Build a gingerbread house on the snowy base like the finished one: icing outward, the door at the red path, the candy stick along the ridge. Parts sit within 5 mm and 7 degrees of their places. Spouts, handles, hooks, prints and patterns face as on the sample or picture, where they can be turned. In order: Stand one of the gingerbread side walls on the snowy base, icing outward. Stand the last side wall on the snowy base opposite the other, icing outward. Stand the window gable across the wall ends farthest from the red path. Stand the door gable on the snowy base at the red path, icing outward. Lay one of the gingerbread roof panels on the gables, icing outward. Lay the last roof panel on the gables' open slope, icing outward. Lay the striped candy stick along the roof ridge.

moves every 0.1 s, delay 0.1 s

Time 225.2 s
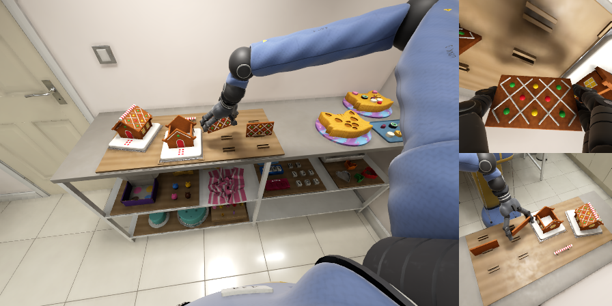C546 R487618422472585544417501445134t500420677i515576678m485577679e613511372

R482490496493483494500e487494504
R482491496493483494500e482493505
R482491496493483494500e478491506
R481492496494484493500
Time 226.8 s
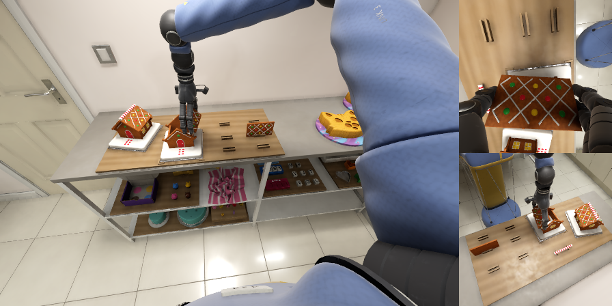C546 R456610415499600501501501400134t500420677i515576678m485577679e553490376

R485505495501490494500
R491506496501495497500
R496504498
hold
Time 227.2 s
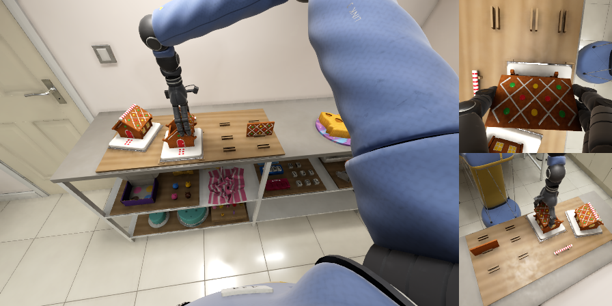C546 R452612414506600502513501401134t500420677i515576678m485577679e544490375

hold
hold
hold
R499503500500500499500
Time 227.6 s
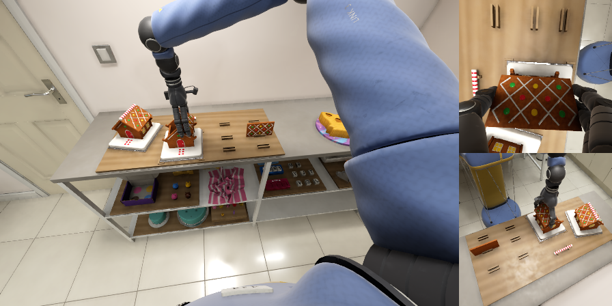C546 R451613414506600502513501401134t500420677i515576678m485577679e544490375

R500507501499500498500
R500511501
R500512501500500499500i500491502m500498500
R500510500e494506502
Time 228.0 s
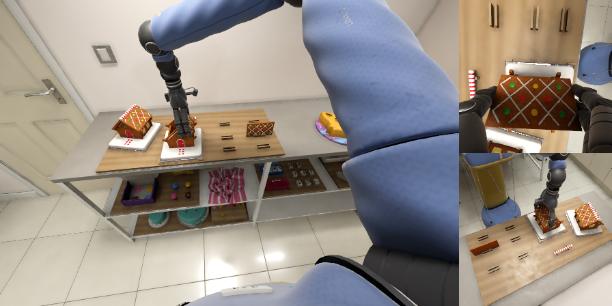C546 R451616415508600501513500401134t500420677i515576678m485577679e542492376

R500507499
R499504498
R500504498
hold
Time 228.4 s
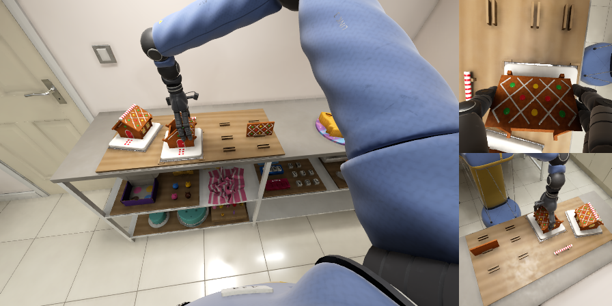C546 R452620415508600501513500401133t500420677i515576678m485577679e541494377

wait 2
Rt500503501i500495501m500499500
R499500499t500499500i500500501m500500501
Rt500498500i500502500m500502500
Rt500498500i500502500m500503500
